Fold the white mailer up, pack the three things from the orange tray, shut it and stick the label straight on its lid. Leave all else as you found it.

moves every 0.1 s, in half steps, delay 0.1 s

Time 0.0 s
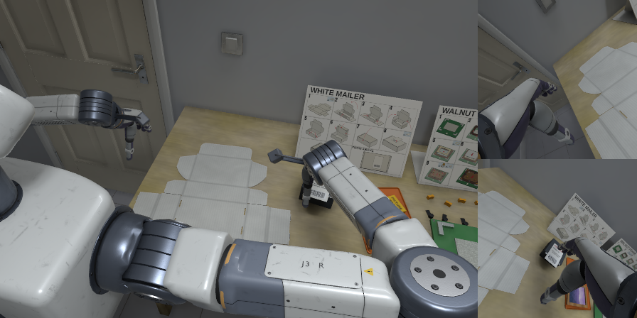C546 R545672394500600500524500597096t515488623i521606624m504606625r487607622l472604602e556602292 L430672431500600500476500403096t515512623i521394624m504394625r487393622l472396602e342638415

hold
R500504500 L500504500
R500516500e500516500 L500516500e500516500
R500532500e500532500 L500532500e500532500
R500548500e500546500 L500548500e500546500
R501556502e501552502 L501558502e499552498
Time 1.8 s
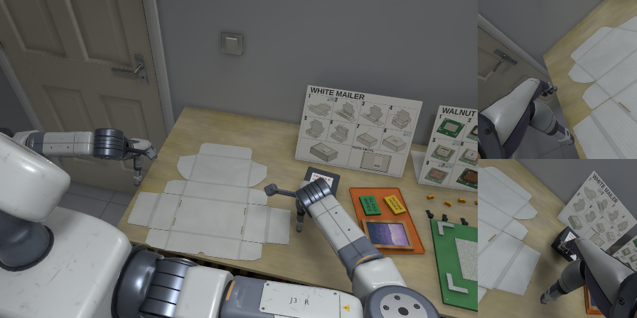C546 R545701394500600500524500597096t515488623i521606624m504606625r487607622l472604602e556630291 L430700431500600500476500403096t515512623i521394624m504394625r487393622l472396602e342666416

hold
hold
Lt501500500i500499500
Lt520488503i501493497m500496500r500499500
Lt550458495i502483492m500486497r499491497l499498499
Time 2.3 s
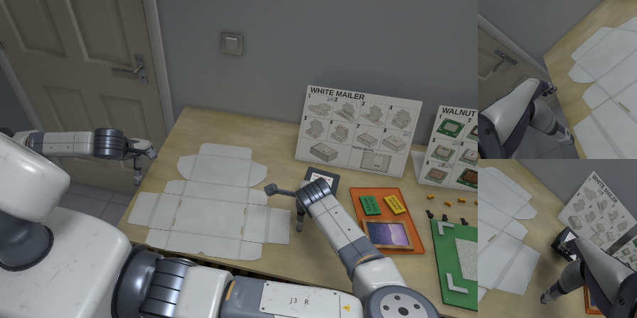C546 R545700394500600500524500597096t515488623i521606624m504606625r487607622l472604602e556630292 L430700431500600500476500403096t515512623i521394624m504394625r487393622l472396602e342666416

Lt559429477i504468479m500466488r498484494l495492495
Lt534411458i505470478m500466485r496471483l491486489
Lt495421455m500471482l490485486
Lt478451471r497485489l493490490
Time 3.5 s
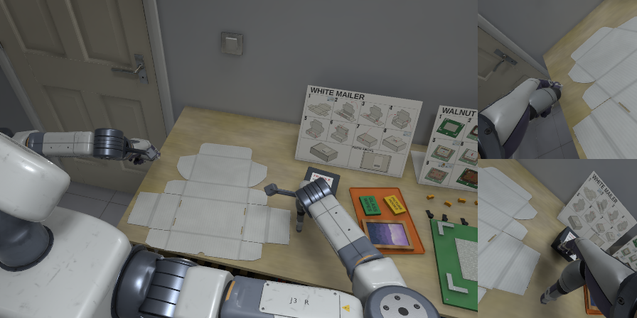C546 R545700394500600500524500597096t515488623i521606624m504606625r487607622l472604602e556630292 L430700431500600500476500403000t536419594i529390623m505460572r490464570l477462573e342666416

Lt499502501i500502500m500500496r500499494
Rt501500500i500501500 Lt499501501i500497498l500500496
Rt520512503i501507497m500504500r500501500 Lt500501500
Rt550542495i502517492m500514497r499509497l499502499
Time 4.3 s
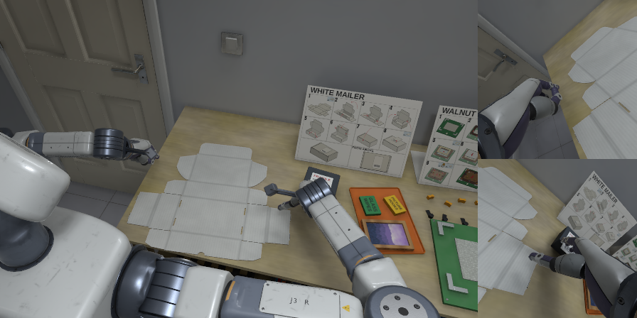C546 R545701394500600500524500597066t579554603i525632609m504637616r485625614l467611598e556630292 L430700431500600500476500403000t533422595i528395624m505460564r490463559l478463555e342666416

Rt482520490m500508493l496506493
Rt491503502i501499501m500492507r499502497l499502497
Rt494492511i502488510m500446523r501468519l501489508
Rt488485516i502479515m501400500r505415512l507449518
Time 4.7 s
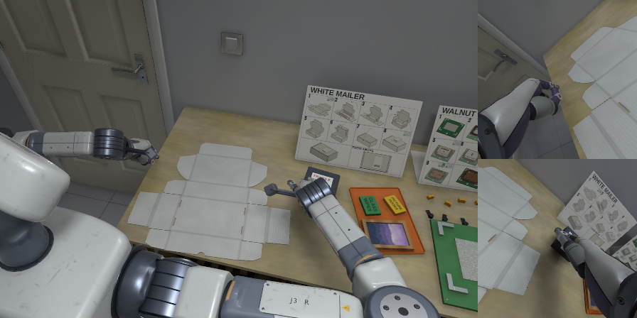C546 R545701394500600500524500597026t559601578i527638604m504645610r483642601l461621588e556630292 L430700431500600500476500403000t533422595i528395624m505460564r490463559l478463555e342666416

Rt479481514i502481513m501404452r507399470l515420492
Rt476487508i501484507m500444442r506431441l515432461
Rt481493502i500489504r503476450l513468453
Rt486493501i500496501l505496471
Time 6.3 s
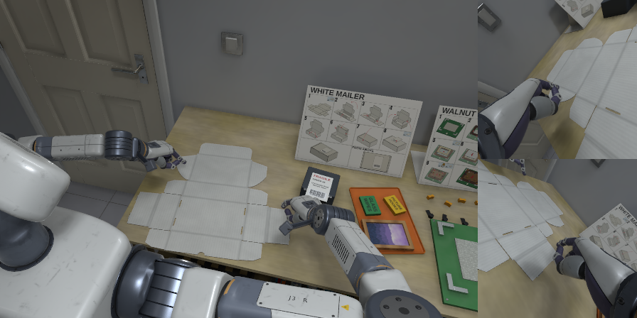C546 R540710387494599510470489595000t532578595i528610622m506540564r490538559l478538554e555628287 L447709437509599506429510430000t533422595i528395624m505460564r490463559l478463555e342670415

R488522484508458502500 L541524516507540493500
R488524484508458502500 L541524516505540492500
R489524486508460502500 L537526514506538494500
R492528488508464502500 L534528512506534494500
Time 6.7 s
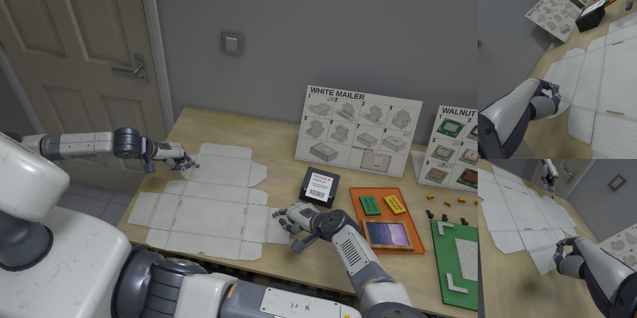C546 R538713384490599513448484584000t532578595i528610622m506540564r490538559l478538554e556633287 L454713440514599507415515450000t533422595i528395624m505460564r490463559l478463555e344669415

R495540492506478501500 L521540508504522495500
R496546493 L512544504
R497534495 L504534502
R499514498
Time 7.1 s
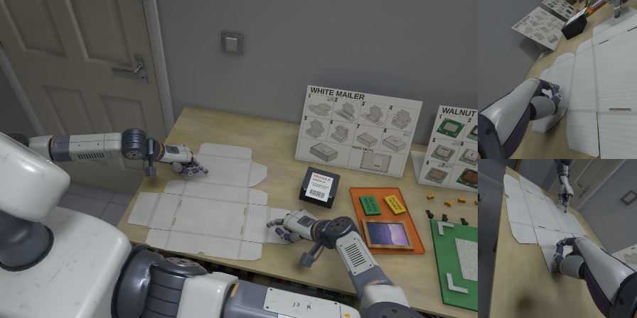C546 R536722382487598515435480574000t532578595i528610622m506540564r490538559l478538554e557639289 L460721442518598507408519465000t533422595i528395624m505460564r490463559l478463555e348672415

R500502500
Li501495497
Li501495497
L500502500i501495496
R500504500 L500504500i500494496
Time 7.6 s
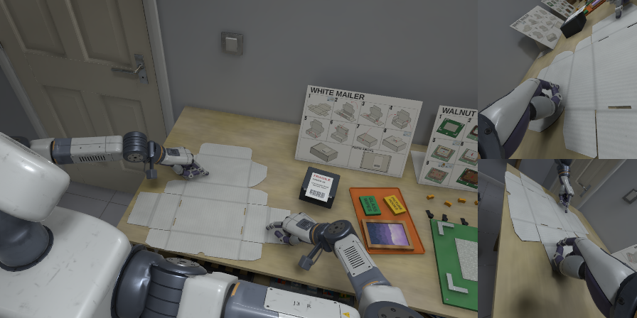C546 R536722382487598515435481574000t532578595i528610622m506540564r490538559l478538554e557639290 L460722442518598507409519464000t533422595i529394624m505460564r490463559l478463555e348672415

R500506500 L500506500i500496497
R500508500i500501499 L500506500i500499499
R500508500 L500506500
L500506500
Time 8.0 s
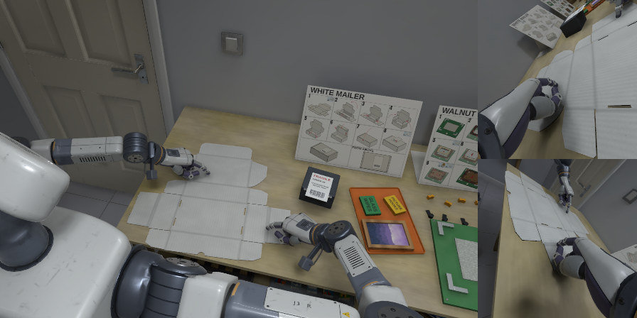C546 R536723382487598515435480574000t532578595i529611621m506540564r490538559l478538554e557639290 L460723442518598507409519464000t533422595i529389621m505460564r490463559l478463555e348673415

Ri500498501 L500508500
L500508500i500501501
R500506500i500497501
L500506500499500503500i500502501
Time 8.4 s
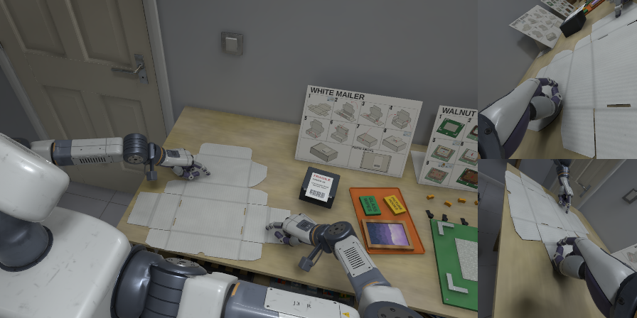C546 R536723382487598515436480574000t532578595i529611621m506540564r490538559l478538554e557639290 L460723442519598507409520464000t533422595i529388621m505460564r490463559l478463555e348674415

Ri500497501 Li500503501
hold
Ri500496502
Li500504502
hold
R497506502i500495502 L498508504
R485506514 L488508515
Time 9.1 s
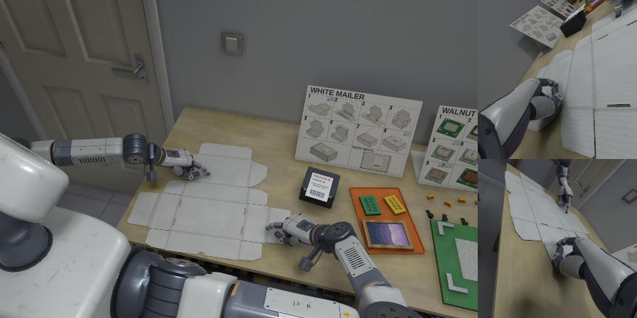C546 R536723382487598515436480574000t532578595i529611621m506540564r490538559l478538554e557639290 L460723442519598507409520464000t533422595i529389621m505460564r490463559l478463555e348673415

R473508524496498498500 L476508529
R464508533 L468508539
R464508533 L466508540
R462508534 L466508540
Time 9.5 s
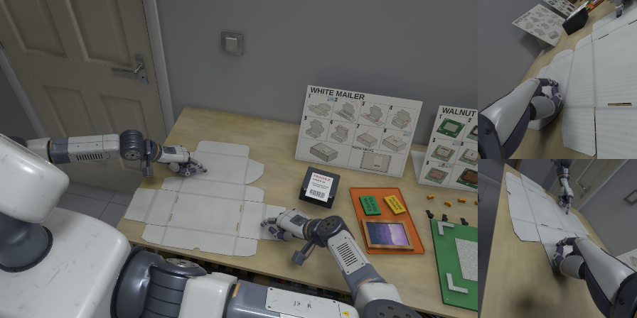C546 R531723387486598515435480573000t532578595i529608622m506540564r490538559l478538554e557642292 L456723447519598507409520465000t533422595i530388621m505460564r490463559l478463555e346672415

R464508533i500498500 L468508539i498505502
R464508533i500499500 L466508540i497505502
R465508534 L466508540
R465508534 L466508540
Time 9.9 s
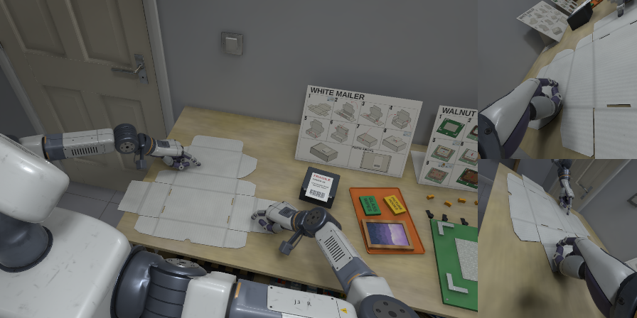C546 R524723393486598515435480573000t532578595i529608621m506540564r490538559l478538554e558648296 L450723454519598507409520465000t533422595i530388621m505460564r490463559l478463555e343671414

R463508535 L467508542i497506502
R464508533 L466508540
R464508533 L466508540i497507502
R464508533i500499501 L466508540i497508502
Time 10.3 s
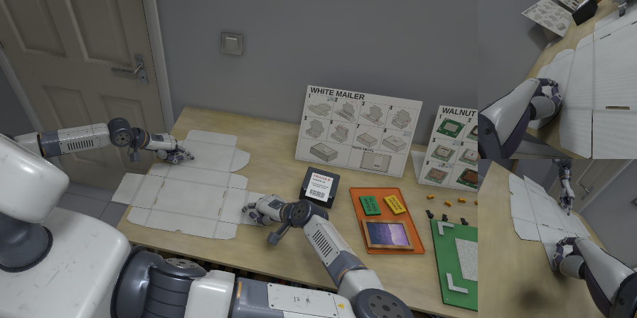C546 R517723399486598515435480573000t532578595i529609621m506540564r490538559l478538554e558653301 L444723461519598507409520465000t533422595i529388621m505460564r490463559l478463555e340670414

R464508533 L466508540i497508502
R462508534i500499501 L466510540
R464508533 L466510540i498508502
R464508533 L465510541
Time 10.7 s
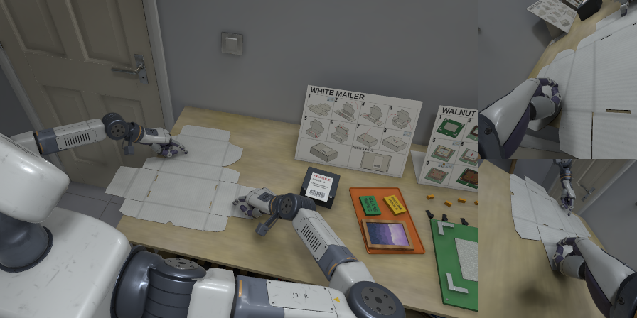C546 R510723405486598515435480573000t532578595i529610621m506540564r490538559l478538554e558659307 L438723468519598507409520465000t533422595i528391621m505460564r490463559l478463555e339670413

R465508534 L466510540i498509503
R463508535 L465510541
R463508535 L465510539i497508503
R464508533 L465510539
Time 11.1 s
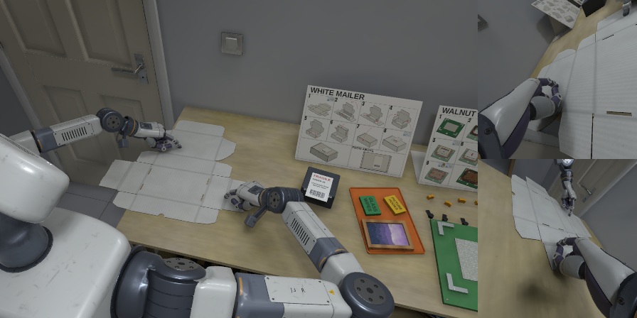C546 R504723412486598515435480573000t532578595i529611621m506540564r490538559l478538554e557664314 L432723475519598507409521465000t533422595i529392621m505460564r490463559l478463555e339671413

R464508533i501498500 L465510539i497506502
R465508534 L466510540
R468508532 L469510537i498505502
R478508521i500497501 L478510526
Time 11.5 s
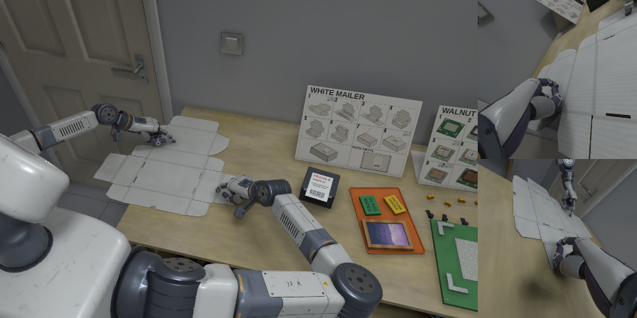C546 R496723419486598515435480573000t532578595i530611621m506540564r490538559l478538554e554670323 L426723483519598507409520465000t533422595i528392622m505460564r490463559l478463555e340671413

Li498505502
Ri499497501 L496510505i498504502
hold
Ri499496502
R500500500 L498502504
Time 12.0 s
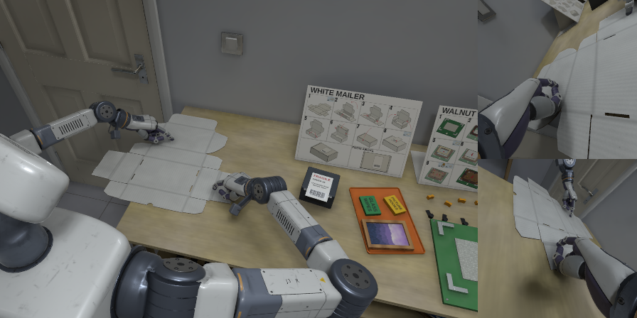C546 R495723420487598515435480573000t532578595i529610621m506540564r490538559l478538554e554670324 L425723484519598507409520465000t533422595i529390622m505460564r490463559l478463555e340672413

R500490500 L498492504
R501466502i500498501 L498466504
R501436502 L498436504
R500432500i500502499 L500432500i501499499
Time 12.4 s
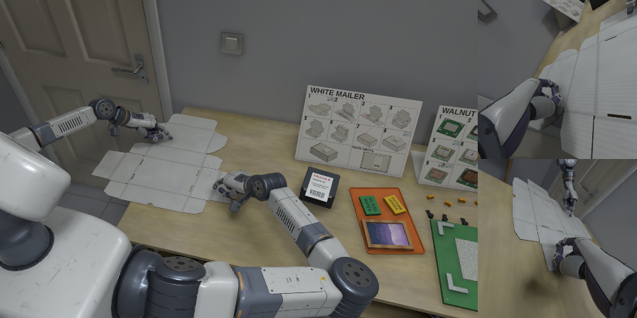C546 R495717420487598514435481573000t532578595i529607622m506540564r490538559l478538554e555668324 L424718484518598507408519464000t533422595i527395623m505460564r490463559l478463555e339668414

R499462498 L502460499i502496498
R500492500i500502499
R501502502 L501502502i501497499
Ri500501500
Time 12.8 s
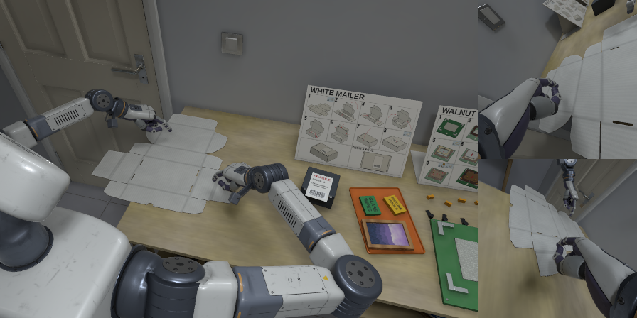C546 R495712420487598514435481574000t532578595i529609621m506540564r490538559l478538554e555667324 L424712484517598507408519464000t533422595i528391622m505460564r490463559l478463555e338666414

hold
Rt501490512i499504498m500500506r500500502
Rt499460529i496511493m499510530r499500518l501498507
Rt491417527i494516489m499542549r498523548l499505533
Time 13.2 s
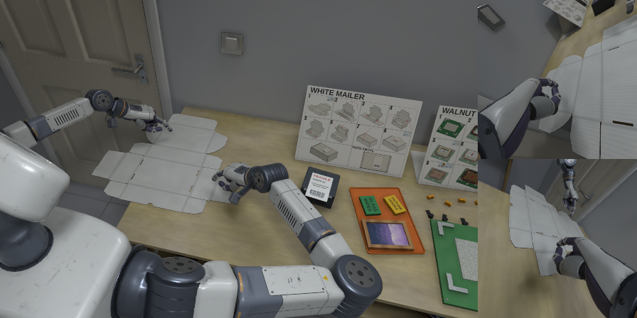C546 R495712420487598514435481573000t533573601i528612620m505540568r490537560l478537555e555666324 L424712484518598507408519464000t533422595i529390621m505460564r490463559l478463555e338666414

Rt484407506i494513490m500578539r494570551l495541550
Rt485425487i496510492m501575517r498587528l488580528
Rt493459482m498547497l492578500
Rt500482488m499520494l499547482
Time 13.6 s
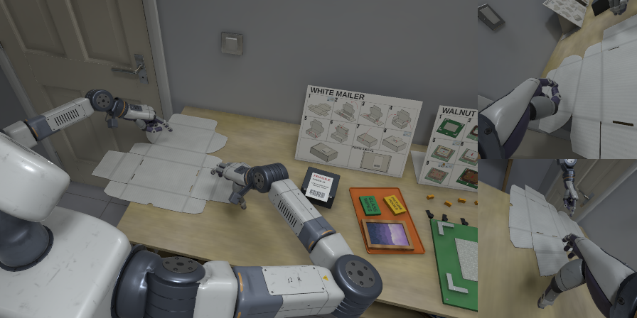C546 R495712420487598514435481573096t518470612i521629608m505620613r487618611l469606599e555667324 L424712484518598507408519464000t533422595i529390621m505460564r490463559l478463555e338666414

Rt498494495i500501499m499510495r501513493l501517487
Rt501497497l501507492
Rl500505495
hold
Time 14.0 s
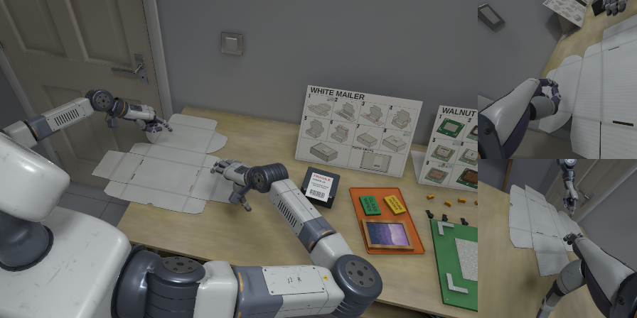C546 R495712420487598514435481573096t518463608i521630607m504630608r488630605l469624585e555667324 L424712484518598507408519464000t533422595i529390621m505460564r490463559l478463555e338666414

Rt496501499 Lt500505507i499500501m500501503
Lt497527524i497501502m500502519r500503512l501500502
Rt497500500 Lt491555531i494503502m500477550r499493542l502504522
Lt486577522i494504502m499446556r498459561l499484548
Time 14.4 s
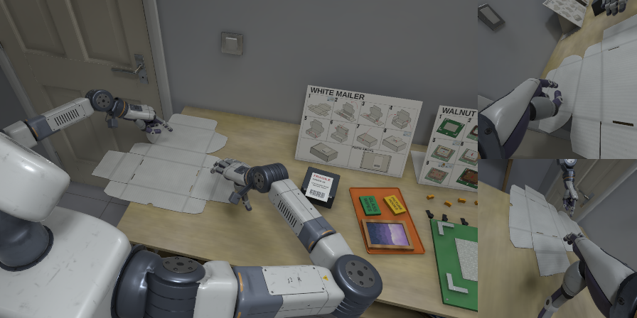C546 R495712420487598514435481573096t515464607i521630607m504630608r488630605l469625583e555667324 L424712484518598507408519464004t530445617i526391623m505461587r491466574l479465560e338666414

Lt486561508i495503501m499435539r497432549l493446548
Lt490541497r497438521l492436527
Lm500478500r500466501l496449500
Lr500487498l500481495
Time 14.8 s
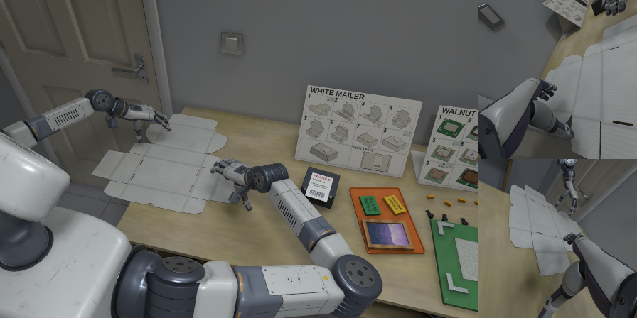C546 R495712420487598514435481573096t515463607i521630607m504630608r488630605l469625583e555667324 L424712484518598507408519464096t516507625i521394624m504399626r487400623l472411608e338666414

Lm500497499l501493497
Ll500497498
R498500501t500503502i500496503m500497503r500497503l501497503 L499500498t499494501i500505501m500504500r500503499l500499500
R478500510499498498500t500511509i500488510m500488510r500488510l503490511 L495498470505498497500t500484501i500516501m500512500r500512500l500506503e464496488
R452500521498494497500t500512509i500488510 L491496430510494494500t500484501i500516501m500512500e425492472
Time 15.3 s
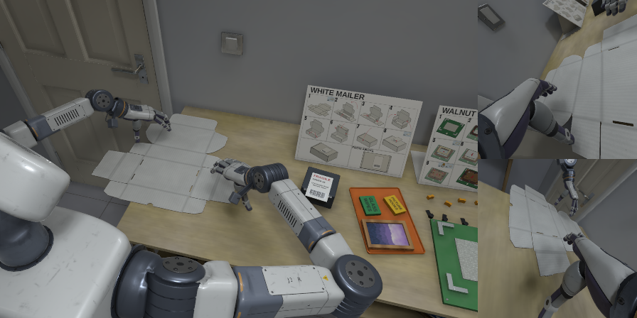C546 R495712420488598514435482573096t515465608i521628609m504629610r488629606l470623585e555667325 L424712484518598507409519464096t515508624i521397625m504396625r487395622l472398603e336666414

R431500530497492495500t500510508i500488509m500488509r500488509l502492508 L484494401513492491500t500488500i500513500m500512500r500512500l500506503
R428498532497492495500t500507504i500487508m500488508r500488508l500489509 L485494394514494491500m500512500r500511500l500508503
R431500532497492495500i500487507m500488507r500488507l500489508 L487494394514494491500t500495500i500505500m500505500r500510500l500508503
R430500532497492495500t500504502i500487506m500487505r500487504l500490507 L491496392512494490500t500497500m500505500r500504500l500507502
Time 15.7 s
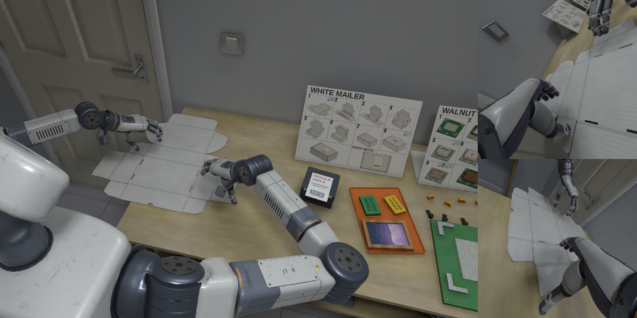C546 R484712424490599511431485571096t515476617i521614620m504615621r488615617l472613596e551671335 L422711469521596516411526462067t515494624i521413625m504411625r487409622l472406607e322665407

R431500532496492493500t500504503i500488503m500487502r500487502l501489506e463510573 L490494395514494489500t500494500m500499500r500502500
R428500532494490494500t500507504i500491501m500489500r500488500e461506572 L487494394515494490500t500499500m500502500
R428500532495490496500t500508504m500495500r500494500l500495503 L487494394513494491500
R429500531497492495500t500513504i500497500m500496500r500497500 L488494396514492491500
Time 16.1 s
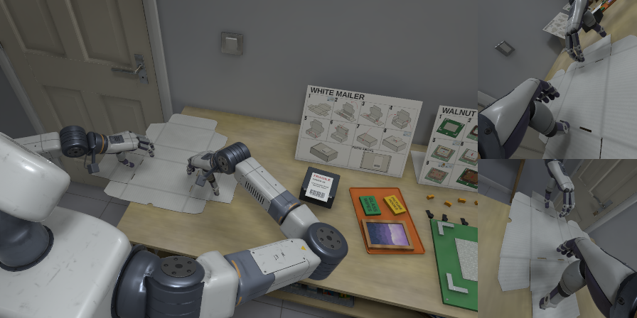C546 R470712431493599507426490567096t515482621i521598625m504599625r488598621l472599605e544673349 L420710448527593526415536462059t515489624i521416625m504414625r487414622l472413609e310668397

R432500531497492495500t500512502i500498500r500499500 L489494398514492491500
R432500531497492495500t500510501l500498501 L488494399515492490500
R429500531497490495500t500506500 L489508408514494491500
R429500531497490495500t500504501i500498500m500498500 L489524424510496494500
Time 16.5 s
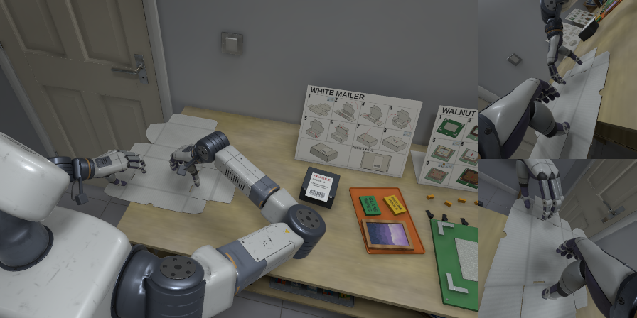C546 R455713437496600504422494562082t515497624i521594625m504595625r488595621l472597606e532675365 L417709426531587538420546461060t515490624i521416625m504415625r487415622l472413609e301677381

R431500532497492495500t500501500i500500501m500499500 L493526452505498497500
R431502532495492496500i500501500
R443514527498494497500i500501500 L501504497
R460532519498494497500
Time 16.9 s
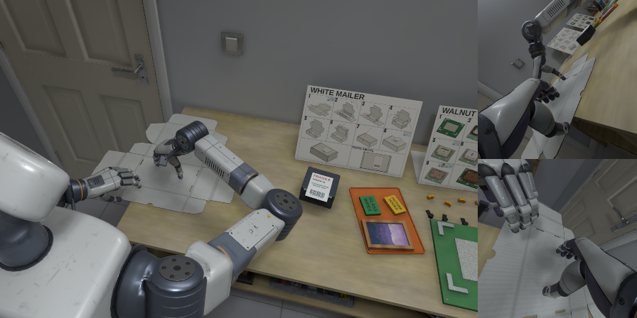C546 R441713444499600501418499557080t515499624i521594626m505594625r488595621l472596607e520675375 L416712417533585541422549461060t515490624i521416625m504415625r487415622l472413609e299680376

R478540510
R490536504e489510502
R500524500
R503516498m499502501
